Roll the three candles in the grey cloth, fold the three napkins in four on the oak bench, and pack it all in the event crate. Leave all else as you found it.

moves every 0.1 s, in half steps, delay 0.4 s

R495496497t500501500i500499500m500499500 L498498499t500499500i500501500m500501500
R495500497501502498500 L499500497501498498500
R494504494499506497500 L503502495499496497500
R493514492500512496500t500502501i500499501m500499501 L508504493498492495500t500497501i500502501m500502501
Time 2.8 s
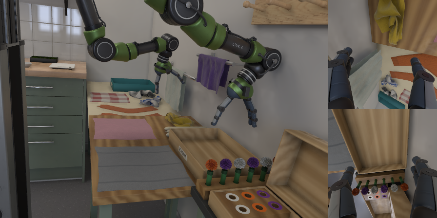C516 R568567462500600500598500522126t500425646i512574647m488574647e508481440 L516567592540588526412545484126t500575645i512426647m488426647e435523538

R491520491501518494500t500507503i500495502m500495502 L514508491498490492500t500491503i500507502m500507502
R488526489502524492500t500502500i500499500m500499500 L518510487494486490500t500497500i500501500m500501500
R486530488501528489500t500510503i500492502m500492502 L520514484493482487500t500491503i500507502m500507502
R484532487501530489500t500499498i500500499m500500499 L521516482493480487500t500501498i500501499m500501499
R483532486501532489500t500500498i500499498m500499498 L521516482493478487500t500499498i500502499m500502499
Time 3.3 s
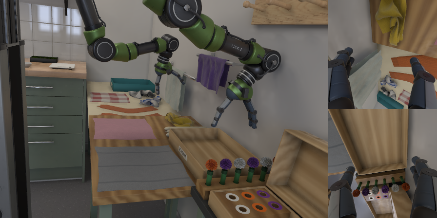C516 R568569461501600500598499518126t500427646i512572647m488572647e507482439 L517567592541587527414547481126t500573646i512428647m488428647e435523538

R483530486502532492500t500498497i500500498m500500498 L521516482492478489500i500501498m500501498
R482528488501534494500t500502499i500498499m500498499 L518516483492478489500t500498499i500502499m500502499
R479526489503532495500t500504500i500496500m500496500 L517516482491478491500t500495500i500504500m500504500
R474524489503532495500i500498500m500498500 L515518481490478493500t500495500i500505500m500505500
R470522488505532496500t500508501i500494501m500494501 L516518479489476492500t500495500i500505500m500505500
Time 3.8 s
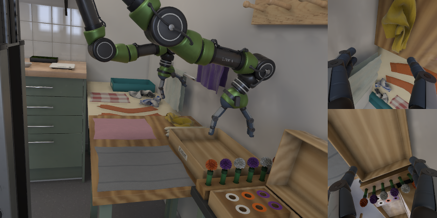C516 R566576459509600499600491496119t500432646i512567647m488567647e499495434 L522571588545585529422553467116t500567646i512433647m488433647e435523537

R466522486504534497500t500503500i500497500m500497500 L514516478488476493500t500495500i500504500m500504500
R464520487504534497500t500504500i500496500m500496500 L514516478488476493500t500495500i500504500m500504500
R462516486504534497500t500503499i500497499m500497499 L511516479488476493500t500495500i500505500m500505500
R461510488505532498500t500504500i500496500m500496500 L511518479488474493500t500495500
R458506489506532501500t500504500i500496500m500496500 L511518476488474493500t500495500i500505500m500505500
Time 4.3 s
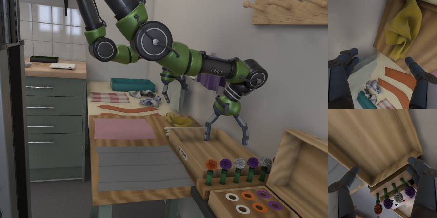C516 R561581457512599499595488471107t500438646i512562647m488562647e490505430 L526575585545584531432554450104t500561646i512440647m488440647e436523537

R456504492506532501500t500505500i500495500m500495500 L511518476487474495500t500495500i500505500m500505500
R454502493507532504500 L509518475487474495500t500495500i500505500m500505500
R449502493507532504500t500504500i500496500m500496500 L507518474486474497500t500495500i500505500m500505500
R447500492508532506500t500501500i500499500m500499500 L505518473484474496500t500495500i500505500m500505500
R444502490506532506500t500508500i500494500m500494500 L503518472484474496500t500495500i500505500m500505500
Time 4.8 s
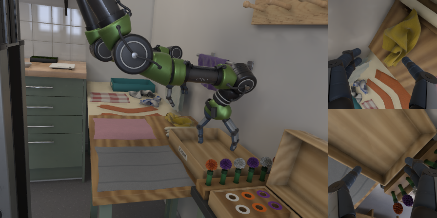C516 R553585454512599499585489448097t500443646i512557647m488557647e479514425 L529579580543585531446552433090t500553646i512446647m488446647e437522536

R442502489505530503500t500504500i500496500m500496500 L502518471483472498500t500495500i500505500m500505500
R438504485504528500500t500504500i500495500m500495500 L502518471484472500500t500495500i500505500m500505500
R434504478503526499500t500503500i500495500m500495500 L503518470483472502500t500495500i500505500m500505500
R430504469501524498500t500505500i500495500m500495500 L501518469483472502500t500495500i500505500m500505500
R428506461500524496500i500495500m500495500 L502518467481472501500t500495500i500505500m500505500
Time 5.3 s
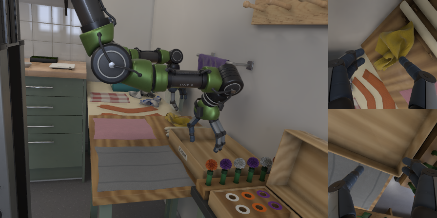C516 R542585453509600501570494428084t500450646i512551647m488551647e466521421 L531584574539587530462544419076t500546646i512453647m488453647e437522536

R426506456498524495500t500505500i500495500m500495500 L500518466481472501500t500495500i500505500m500505500
R426506451498522495500t500503500i500498500m500498500 L500516466481472501500t500495500i500505500m500505500
R430504449498520495500t500510499i500492500m500492500 L498516465482472504500t500495500i500505500m500505500
R435504447498518495500t500504500i500496500m500496500 L498516465481472506500t500495500i500505500m500505500
R443502446498518495500t500504500i500495500m500495500 L498514465481472506500t500495500i500505500m500505500
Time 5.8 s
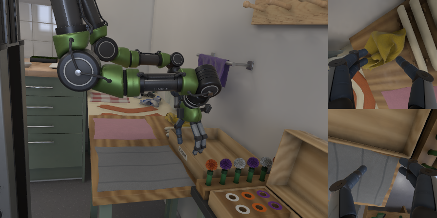C516 R528586447511599501554495416072t500456646i512544647m488544647e448527417 L532588568531592526481532407062t500539646i512460647m488460647e438522535

R450500446500516496500t500503500 L498514462480472507500t500495500i500505500m500505500
R457500441500516496500t500511498i500492499m500492499 L496514461478472507500t500495500i500505500m500505500
R462500436500514496500t500503500i500498500m500498500 L497512460477472508500t500496500i500505500m500505500
R467500435500512496500t500509499i500492499m500492499 L496512461479474509500t500496500i500505500m500505500
R474500438500510496500t500499501i500497500m500497500 L496510466482476508500t500496500i500505500m500505500
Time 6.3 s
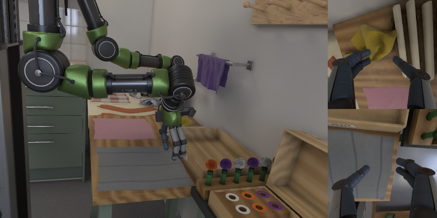C516 R514587436515599498541492409058t500463645i512538647m488538647e428529413 L531592560523596518501518402047t500532646i512467647m488467647e439522535

R481500447502508496500t500504500i500497500m500497500 L495508472485480508500i500505500m500505500
R488498459t500497501 L496506478486484504500t500493498i500505499m500505499
R491498475 L497502485t500499500i500501500m500501500
R496500486498502499500 Li500501500m500501500
R497500494
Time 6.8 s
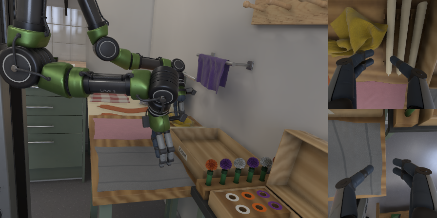C516 R507587422518598497532492406043t500471645i512531646m488531646e417528414 L531595551514599507520504402034t500525646i512474647m488474647e440521534

L498500499500500500500
Lt500501500
hold
hold
hold
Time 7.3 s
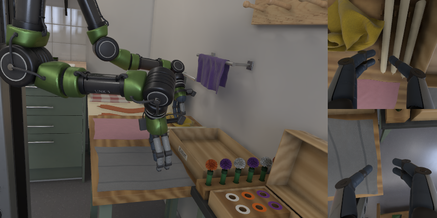C516 R505587418519598497530491405045t500469646i512531646m488531646e415528416 L530596549512599503525500403029t500523645i512477647m488477647e440521534

L496496500
hold
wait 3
L500502500499500502500
L503504499
L504508500498498504500
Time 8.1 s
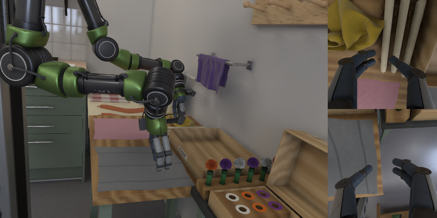C516 R505587418519598497530491405045t500469646i512531646m488531646e415528416 L530596549512599503525500403030t500524645i512477647m488477647e440522534

L506510501
L506510501498500504500
L504510500500500504500
L505510498
L504512500
L503512499499500502500
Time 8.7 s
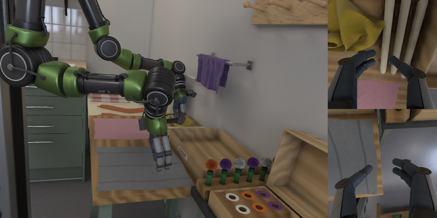C516 R505587418519598497530491405045t500469646i512531646m488531646e415528416 L531598549510599502526499403030t500524645i512477647m488477647e443520535

L503512499
L503510499499498502500
L502512501
L502512501
L500512500
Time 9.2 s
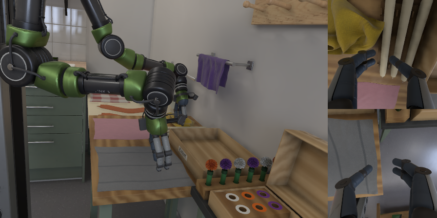C516 R505587418519598497530491405045t500469646i512531646m488531646e415528416 L532600549508600502526500403030t500524645i512477647m488477647e446519536

L500512500
L500512500
L500512500
L498512499
L498512499
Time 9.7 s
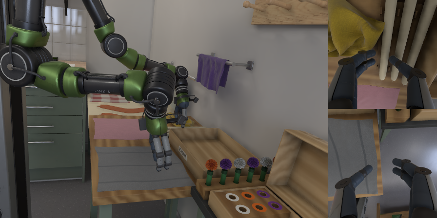C516 R505587418519598497530491405045t500469646i512531646m488531646e415527416 L533603549507600502527500404030t500524645i512477647m488477647e448517537

L498512499
L500512500
L500510500
hold
hold
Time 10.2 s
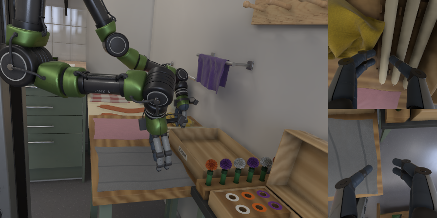C516 R505587418519598497530491405045t500469646i512531646m488531646e415527416 L533606549507600502527500404030t500524645i512477647m488477647e450516538

hold
L499500497t500497500i500503500m500503500
L498500495i500502500m500502500
L498500495t500494498i500505499m500505499
L498500495t500493498i500505499m500505499
Lt500491497i500507498m500507498
